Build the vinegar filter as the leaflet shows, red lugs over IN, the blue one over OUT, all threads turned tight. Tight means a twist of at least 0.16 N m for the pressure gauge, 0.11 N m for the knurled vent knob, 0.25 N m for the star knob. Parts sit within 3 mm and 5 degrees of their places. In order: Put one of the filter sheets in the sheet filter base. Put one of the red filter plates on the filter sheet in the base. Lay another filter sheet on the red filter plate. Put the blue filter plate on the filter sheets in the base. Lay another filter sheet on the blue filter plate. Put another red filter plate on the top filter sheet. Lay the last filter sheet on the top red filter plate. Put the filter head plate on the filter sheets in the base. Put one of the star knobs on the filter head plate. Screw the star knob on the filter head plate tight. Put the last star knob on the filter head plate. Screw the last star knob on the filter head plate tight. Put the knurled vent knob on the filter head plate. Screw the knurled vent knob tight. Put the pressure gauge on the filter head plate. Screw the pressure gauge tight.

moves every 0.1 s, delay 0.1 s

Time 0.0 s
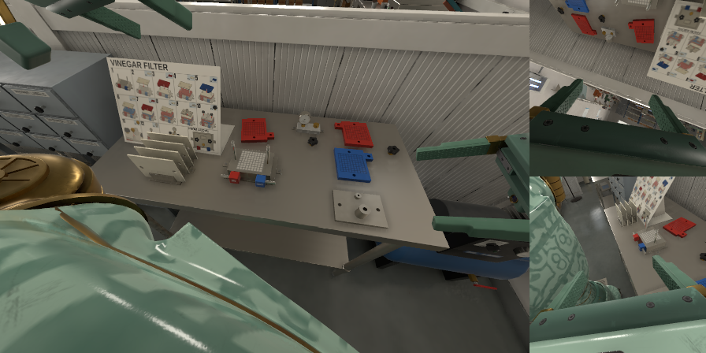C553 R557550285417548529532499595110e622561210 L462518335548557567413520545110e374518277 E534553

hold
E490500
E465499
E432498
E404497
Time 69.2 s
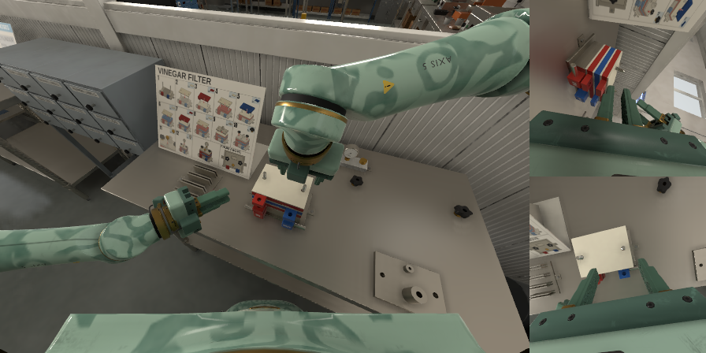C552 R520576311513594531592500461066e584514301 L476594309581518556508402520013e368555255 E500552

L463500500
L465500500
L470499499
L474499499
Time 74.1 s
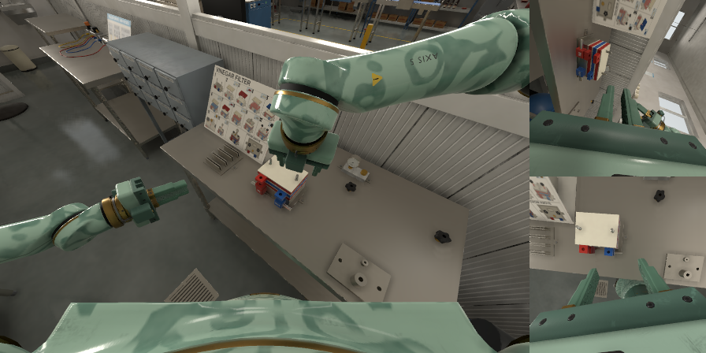C552 R520576317513594532592500461066e584515302 L450594315581518556508402519013e362546240 E500552

hold
R504504495499504501489 L505496499500501500500
R509510490498510502500 L511493499501502500500
R518519481497520502500 L522489499501503501500
R527527473496529503500 L532486499501503501500
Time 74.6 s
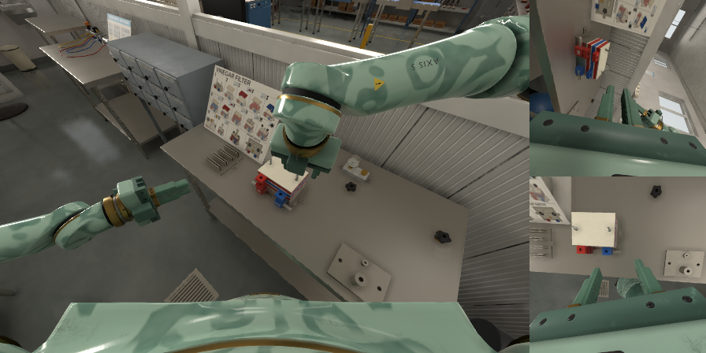C552 R522578315514594530589501455055e586517302 L452593315582518555509402519013e362546241 E500552

R533534466495536503500 L540487500502503500500
R537539461494541502500 L546491499502503500500
R537539460495543500500 L545499498
R537540459496544497500 L541507498500499500500
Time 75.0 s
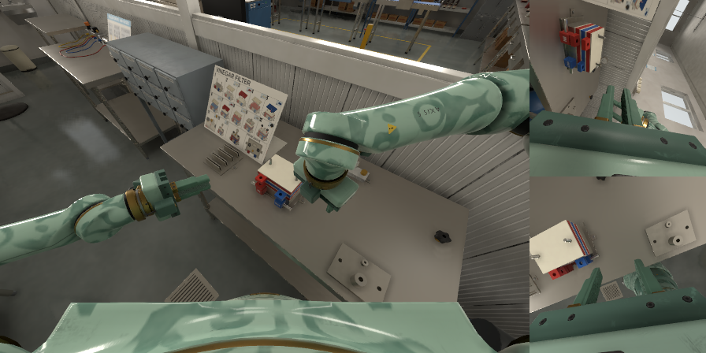C552 R535593302521597514556500417055e594530301 L469588315584517551510402516013e366559245 E500552

R537540458497543495500 L534511500499497499500
R537539460498542494500 L528513501498496499500
R537538460498542492500 L521512501498496500500
R535536461499541490500 L513509500
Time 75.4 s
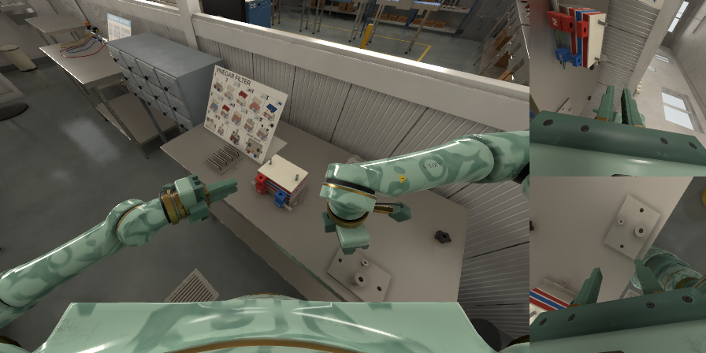C552 R551610284529595493494494400055e606547293 L484592315582517554509402518013e381587241 E500552

R531532466499535489500 L506505500
R524526473500528491500e518524471
R516517482500519493500e513521476
R509509489500510496500e507515483
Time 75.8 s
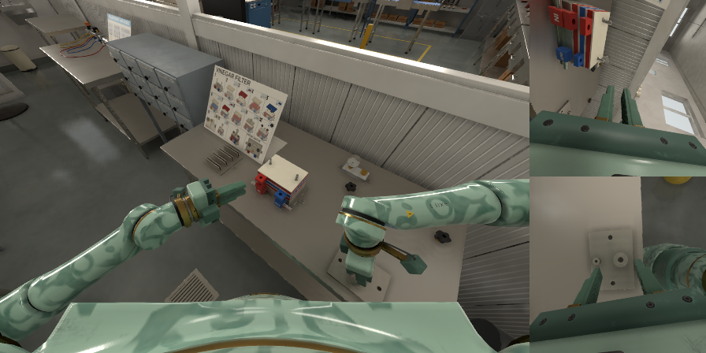C552 R564624270534591475444498417055e616560280 L487595315581518556508402519013e386593240 E500552

R504504495500504498500
R501501499
hold
hold
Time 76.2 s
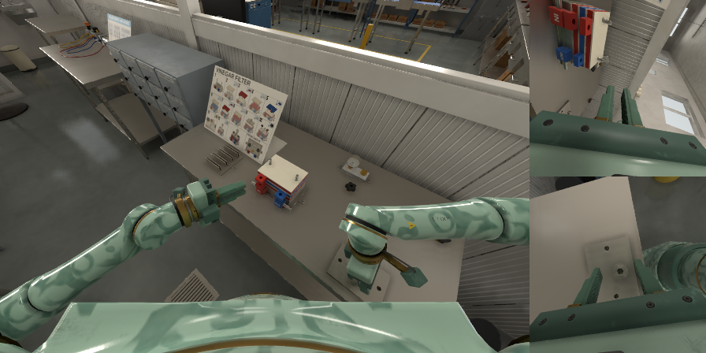C552 R567627267535589471436500423055e618564276 L487595315581518556508402519013e386593240 E500552

R500506500 L500499499
R500513500
R499521499500501500500
R499527500
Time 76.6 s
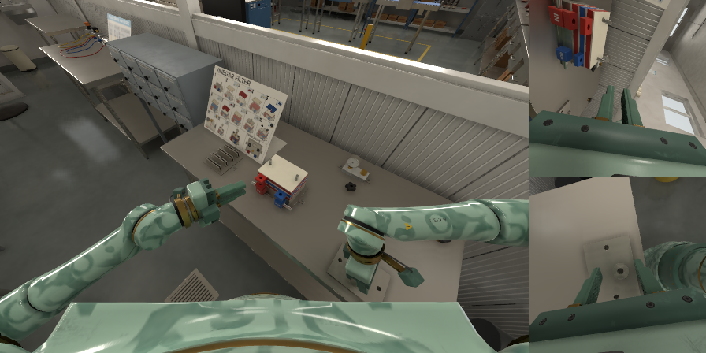C552 R567630267535589471437500423055e617565275 L487595315581518556508402519013e386593240 E500552

R500527500
R500522499500500501500
R499515499
R499508500
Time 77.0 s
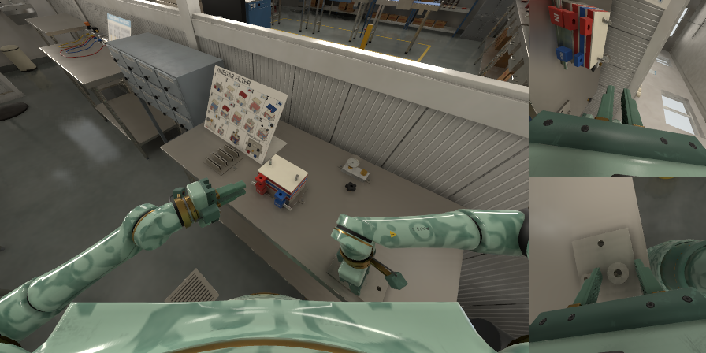C552 R567641267535589470436500423055e616571273 L487595315581518556508402519013e386593240 E500552

R500503500
hold
hold
R500500500500500500460
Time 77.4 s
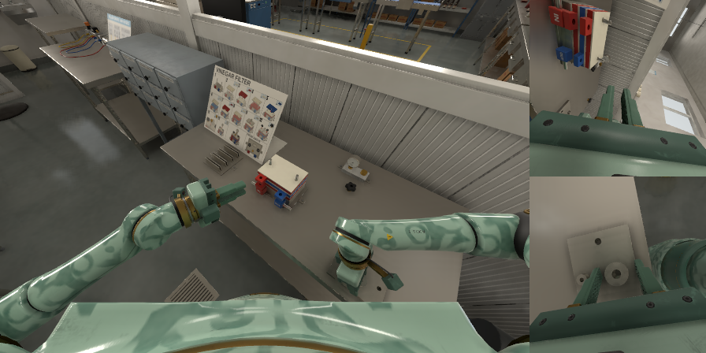C552 R567643267535589471436500423055e615572273 L487595315581518556508402519013e386593240 E500552

R500500500500500500460
R500500500500500500460
R500499500500500500490
R500499500500500500490
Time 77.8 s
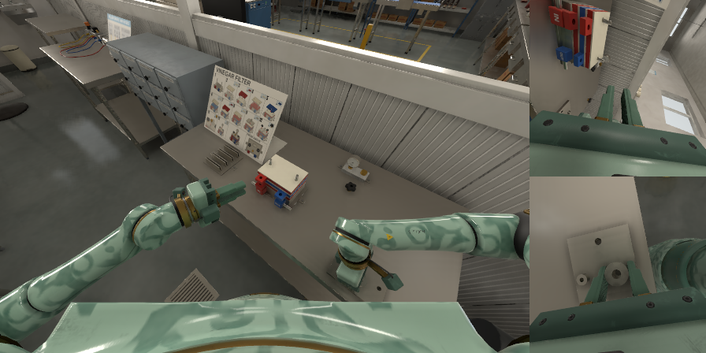C552 R567643267535589471436500423032e615572273 L487595315581518556508402519013e386593240 E500552

R500499500500500500490
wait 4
R500498500
R500497500
R500494499
R499490500
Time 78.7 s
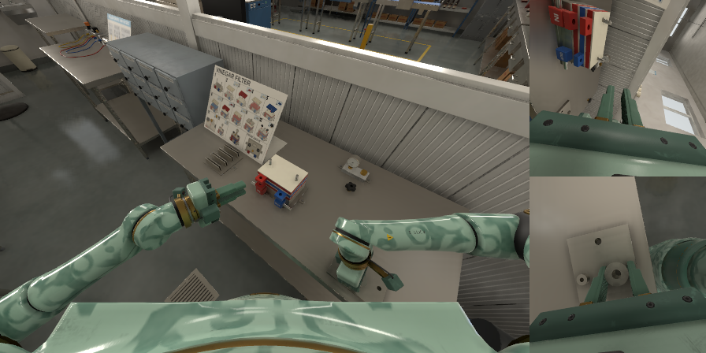C552 R567643267535589471436500423032e615572273 L487595315581518556508402519013e386593240 E500552

R499485501500498500500
R498482503501496499500
R497475505501493499500
R496473507501490499500
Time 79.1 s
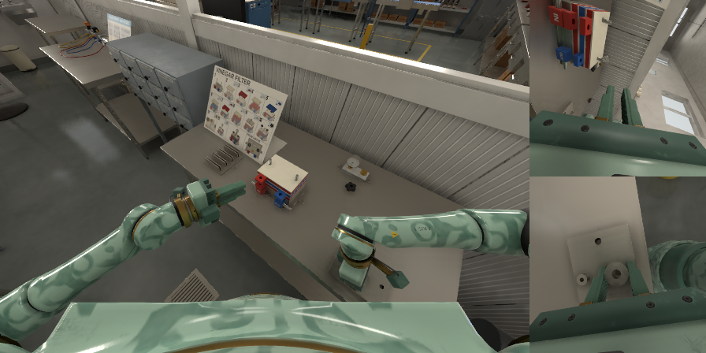C552 R566638267535589472439499421032e616570274 L487595315581518556508402519013e386593240 E500552

R495474510500487499500
R495475512500484499500
R494474515501481499500
R492474517501478499500
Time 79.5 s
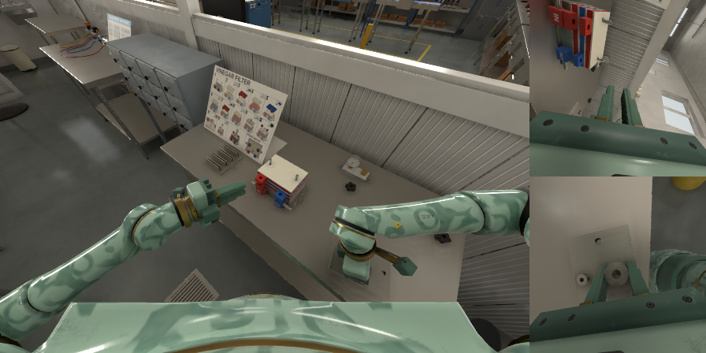C552 R565628272540589480458499409032e613564281 L487595315581518556508402519013e386593240 E500552

R490476518501477499500
R490477520501477499500e482475524
R490478521501477499500e483473522
R488479522501476500500e482469521
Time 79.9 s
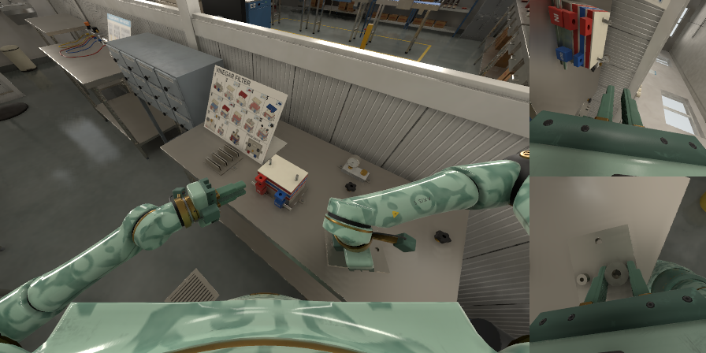C552 R561619280545589495491499400032e607555290 L487595315581518556508402519013e386593240 E500552

R487480522501476500500e483468518
R487481522502478499500e484469515
R487481523503477500500e486473510
R486483524502477500500e490477507
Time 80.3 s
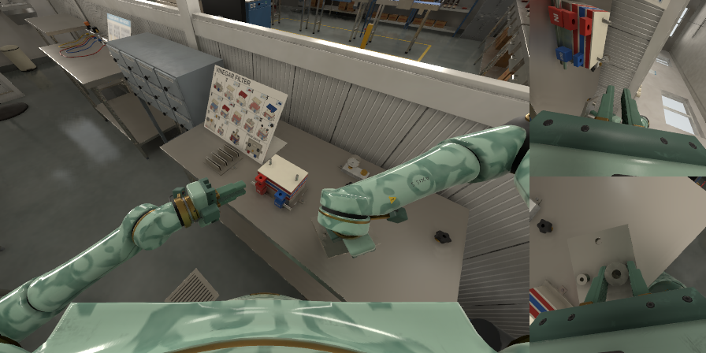C552 R556613290544589512527499404032e600542298 L487594315581518556508402519013e386593240 E500552

R486484524501477500500e492481504
R485485524502477500500e495482503
R485486524502477500500e495482502
R485487524502477500500e497482501
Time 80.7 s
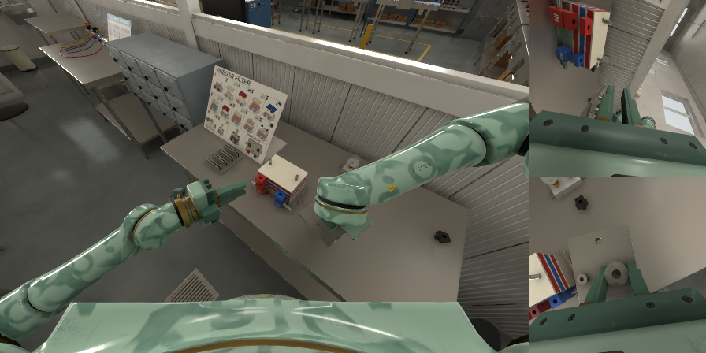C552 R550608301537589526559500419032e597535300 L487595315581518556508402519013e386593240 E500552

R484488524502477500500e500482500
R484488524501477501500e502487498 Le500499500
R484489523501477501500e504486497
R485490522502477501500
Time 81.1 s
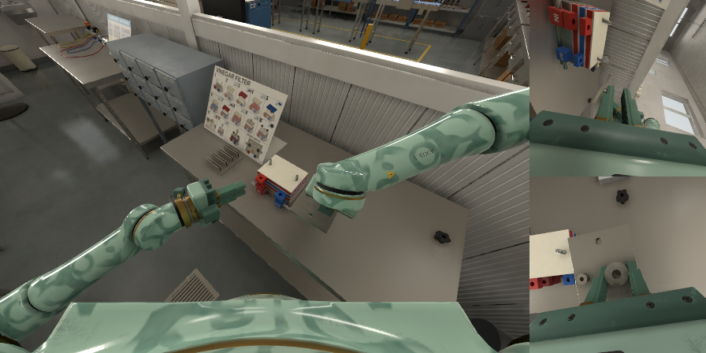C552 R544605312525589537583499445032e596529300 L487595315581518556508402519013e386592240 E500552

R484490523502477501500
R484490522501477501500
R485491521501476501500
R485491521502477501500
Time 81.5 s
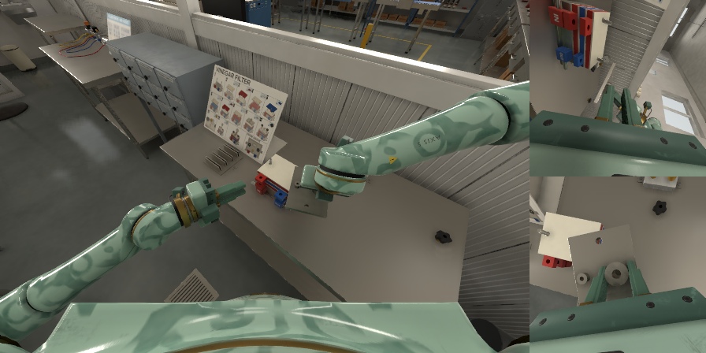C552 R538602322511589544598499478032e598525298 L487594315581518556508402519013e386592240 E500552

R485492520502477501500
R485492520501477501500
R486493518501477501500
R486493517501477502500
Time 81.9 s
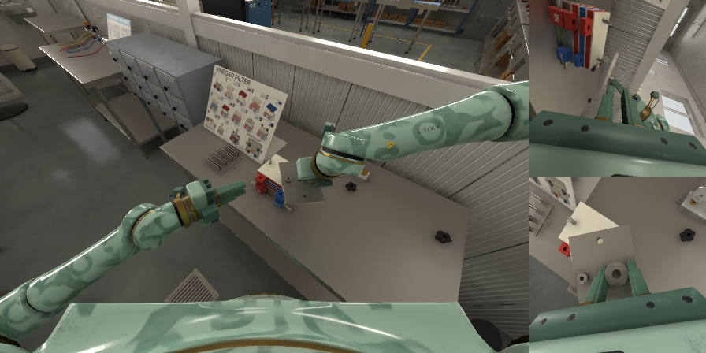C552 R532601331495589545599499513032e601525297 L487594315581518556508402519013e386592240 E500552

R487493516501476502500
R488493516501477501500
R489494514501478501500
R489495512500479502500
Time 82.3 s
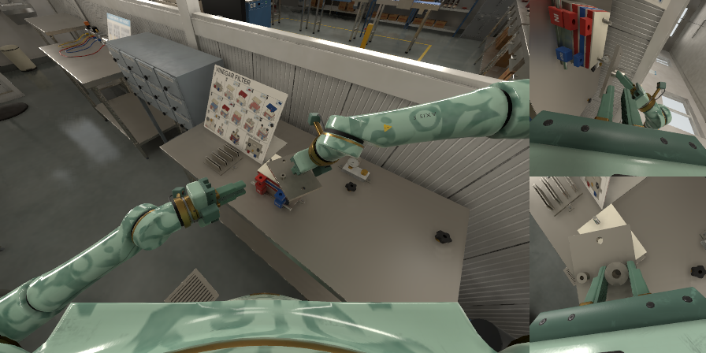C552 R526601338480589540588498547032e602526296 L487594315581518556508402519013e386592240 E500552

R491497510500481502500
R493499509501484501500
R495501506501487501500
R496502504500490502500
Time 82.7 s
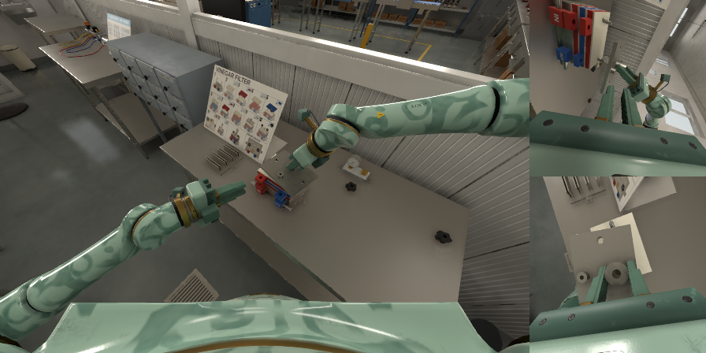C552 R523602343470589534572498570032e601527296 L487594315581518556508402519013e386593239 E500552

R498502501500494501500
R499502499500497501500
R500501498
R500499498
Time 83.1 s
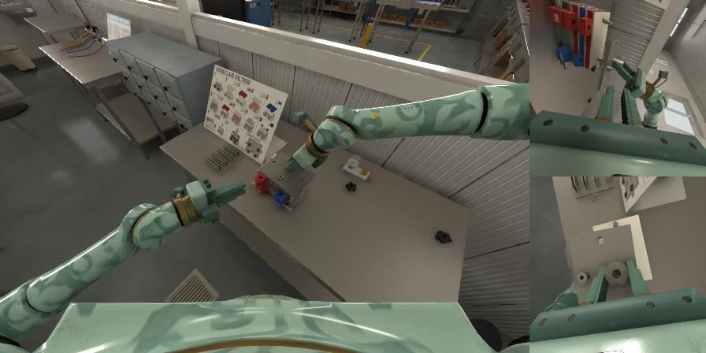C552 R522605344467589531565498576032e601529297 L487594315581518556508402519013e386593239 E500552

R500497498499500501500
hold
R500495498499500502500
hold
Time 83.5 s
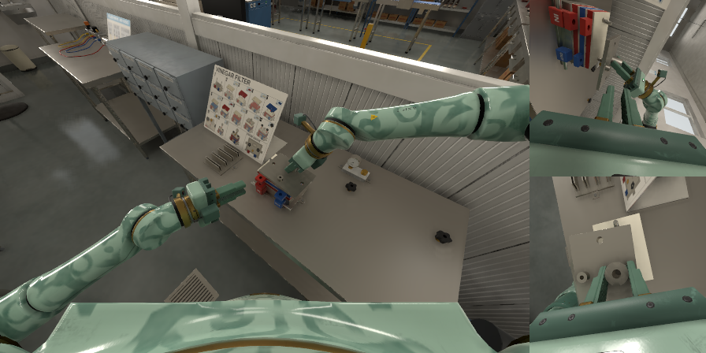C552 R522606344466589530565499576032e600530297 L487594315581518556508402519013e386592239 E500552

hold
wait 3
R500495497
hold
hold
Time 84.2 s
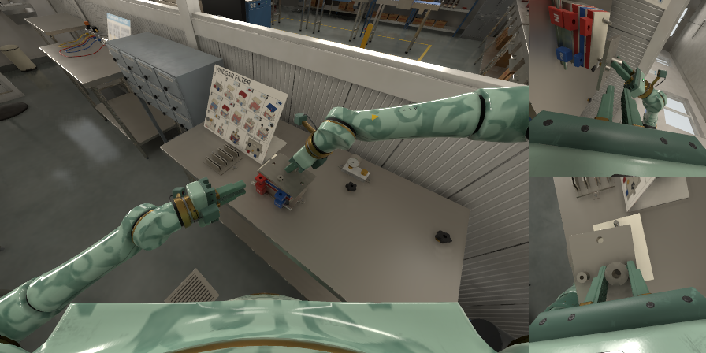C552 R522606344466589530565500576032e601530297 L487594315581518556508402519013e386592239 E500552

hold
R500495501499499501500
R499495504
R498496510500499501500
R497497514500498501500
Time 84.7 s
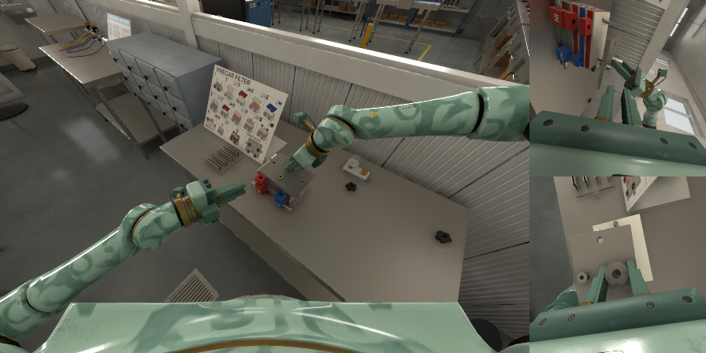C552 R522606345466589529565500576032e600530297 L487594315581518556508402519013e386592240 E500552

R497497519500497501500
R497497520500497501500
R498498517500498500500
R499499511
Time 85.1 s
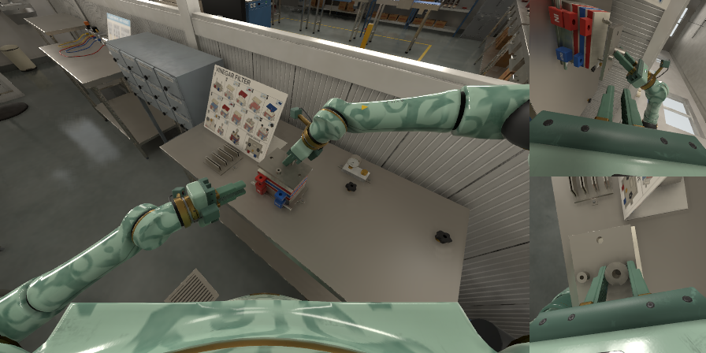C552 R521607353465589528562500579032e596532300 L487594315581518556508402519013e386593239 E500552

R500498505499499501500
R500497501
hold
hold
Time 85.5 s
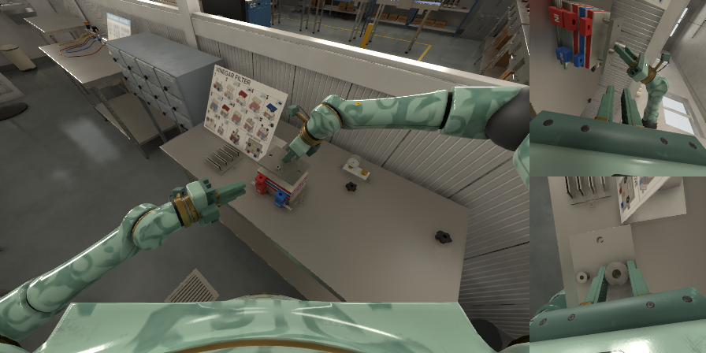C552 R520608357464590526560500580032e594534301 L487594315581518556508402519013e386593239 E500552

hold
R500496498
R501498498
R501500498
R501501498
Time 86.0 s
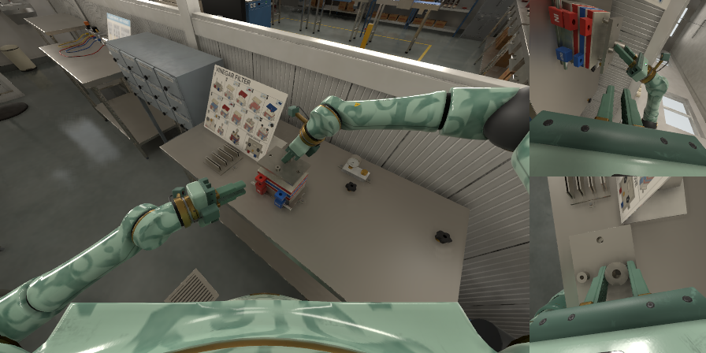C552 R520609357464590527560500580032e593534301 L487594315581518556508402519013e386592239 E500552

R500501498
R500501498
R500500498
R500500498499500501500
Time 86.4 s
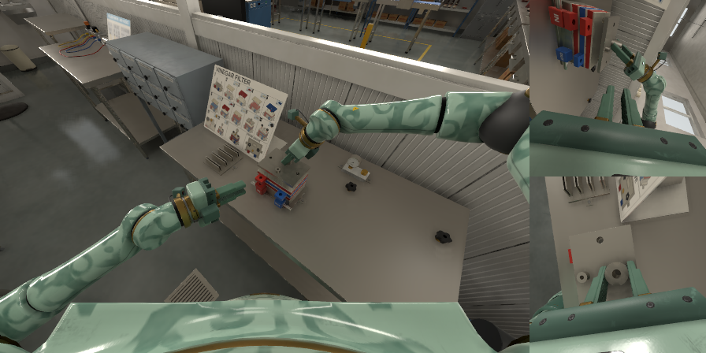C552 R520612357465590527560500580032e593536301 L487594315581518556508402519013e386592239 E500552

R500500498
R500501498
R501501498
R501501498
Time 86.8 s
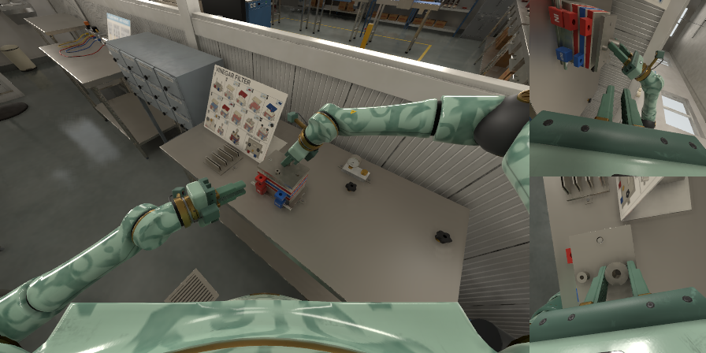C552 R520614357464590526560501580032e593537302 L487594315581518556508402519013e386592239 E500552

R500500498
R500500498
R500500498
R500501497
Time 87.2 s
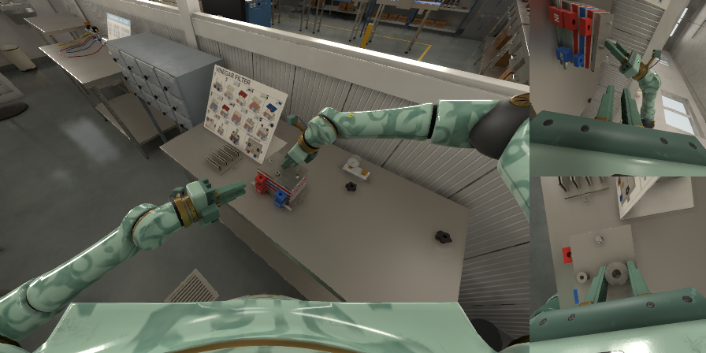C552 R520617357465590526560500580032e592539302 L487594315581518556508402519013e386592239 E500552

R500501497
R500503497
R501495498499500501500
hold
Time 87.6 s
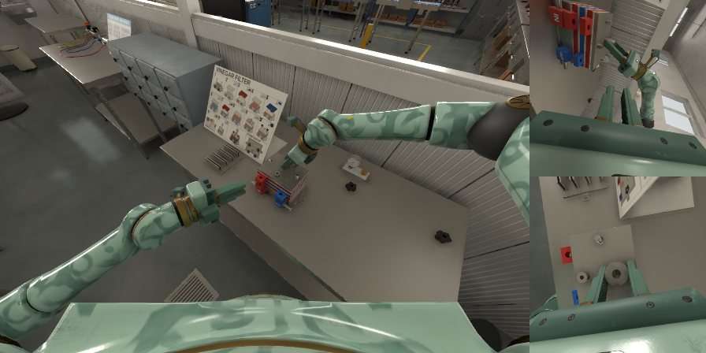C552 R520617358465590527560500580032e592539302 L487594315581518556508402519013e386593240 E500552

hold
hold
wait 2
R503496498
R505496498
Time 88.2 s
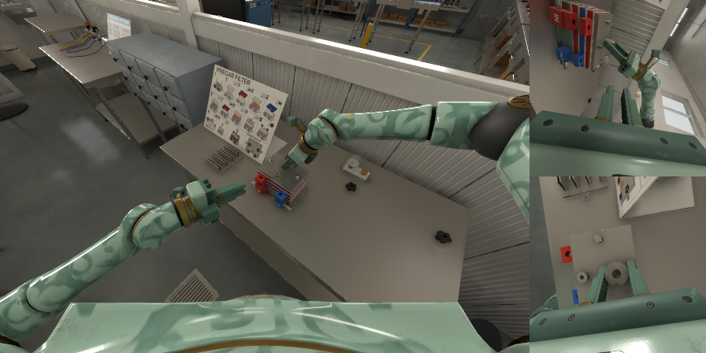C552 R521617357465590527560500580032e592539302 L487594315581518556508402519013e386592240 E500552

R505496498
hold
R501496498
R497496498
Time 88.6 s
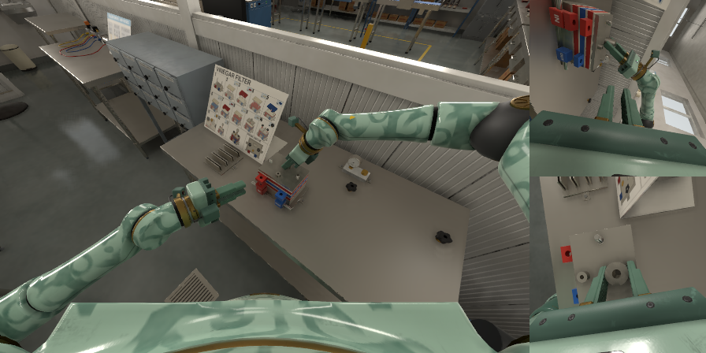C552 R521617357465590527560500580032e593539301 L487594315581518556508402519013e386592239 E500552

R494496498
R494496497
R499496498
R503496498
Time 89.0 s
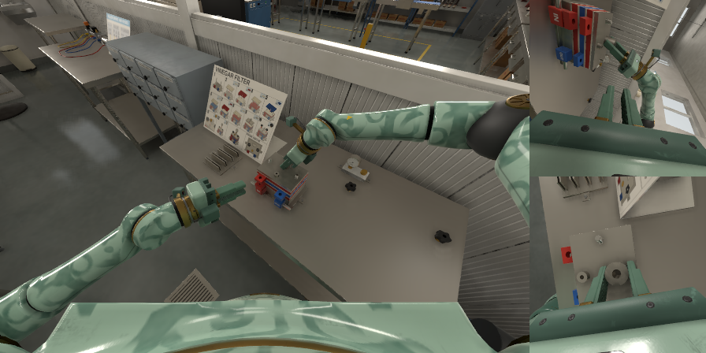C552 R520617357465590527560500580032e591539302 L487594315581518556509402519013e385592239 E500552

R506496498
R506496498
R502497498
R499498498
